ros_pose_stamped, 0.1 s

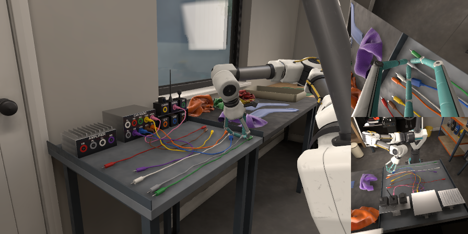R 516 -393 12, 2 -59 -81, -2 81 -59, 11, tips 0 -13 199, 12 4 198, -11 3 198. Base. Camera 88 523 357, 64 -72 -26, -75 -66 0
pose: {position: {x: 0.5158, y: -0.3935, z: 0.0125}, orientation: {x: -0.013, y: 0.950, z: -0.311, w: 0.006}}
gripper: {position: 0.0114}
thumb: {thumb_x: 0.0000, thumb_y: -0.0130, thumb_z: 0.1995}
index: {index_x: 0.0115, index_y: 0.0035, index_z: 0.1984}
middle: {middle_x: -0.0107, middle_y: 0.0035, middle_z: 0.1985}
base: {forward: 0.0000, left: 0.0000, turn_left: 0.000}

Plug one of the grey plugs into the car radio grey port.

pose: {position: {x: 0.5163, y: -0.3989, z: 0.0391}, orientation: {x: -0.012, y: 0.952, z: -0.305, w: 0.003}}
gripper: {position: 0.0000}
thumb: {thumb_x: 0.0000, thumb_y: -0.0100, thumb_z: 0.1989}
index: {index_x: 0.0078, index_y: 0.0046, index_z: 0.1980}
middle: {middle_x: -0.0079, middle_y: 0.0045, middle_z: 0.1981}
base: {forward: -0.0001, left: 0.0000, turn_left: 0.000}
